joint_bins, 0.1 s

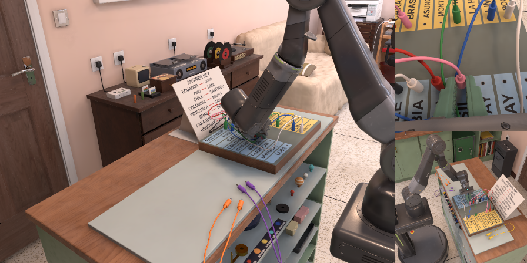R joints -9 42 109 -58 56 145, 489 -126 69, -1 -72 -70, -100 1 0, 12. Torso joints 464. Base. Camera 38 799 562, 56 -71 -43, -80 -60 -4

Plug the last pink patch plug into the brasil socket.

128 128 128 127 128 129 50 128 128 128 128
